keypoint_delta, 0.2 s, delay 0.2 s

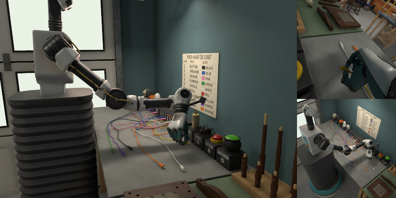R 146 377 903, 20 97 -13, -57 0 -82, 0, tips 17 34 107, 19 53 109, 7 44 63, -10 41 56, -22 41 51. Base. Camera 419, 0 19 98, 100 2 0

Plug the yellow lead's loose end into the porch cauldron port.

R497499493498501504505501511t501505495i502487491m500501500r500501499l500501500 B500500500
